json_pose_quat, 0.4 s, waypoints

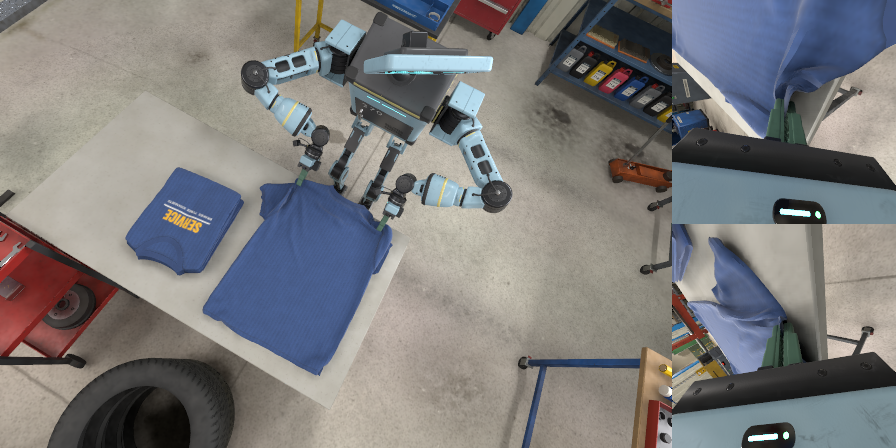R 478 -164 840, 66 0 -75, -75 1 -66, 3. L 481 209 840, 66 0 -75, -75 -1 -66, 3. Base. Camera 1094 121 2043, -40 -5 -91, -47 87 15
{"right": {"position": [0.478, -0.164, 0.840], "rotation": [0.250, -0.659, 0.664, -0.249], "gripper": 0.003}, "left": {"position": [0.481, 0.209, 0.840], "rotation": [0.251, -0.665, 0.658, -0.250], "gripper": 0.003}, "base": [0.000, 0.000, 0.000]}

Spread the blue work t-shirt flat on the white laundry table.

{"right": {"position": [0.477, -0.163, 0.842], "rotation": [0.242, -0.659, 0.668, -0.245], "gripper": 0.019}, "left": {"position": [0.480, 0.209, 0.841], "rotation": [0.247, -0.666, 0.661, -0.241], "gripper": 0.019}}
